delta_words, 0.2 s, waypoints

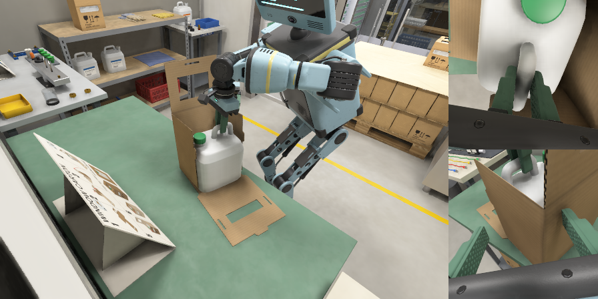R 24 495 878, -3 32 -95, -100 -1 2, 90. L 10 486 723, -3 100 -1, -54 -1 84, 18. Base. Camera 1503, 3 63 78, 100 -4 0

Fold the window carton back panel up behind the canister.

R right 9 up 2 near 14 ccw 1 L right 1 down 9 near 2 tipright 1 close 18 B500500500
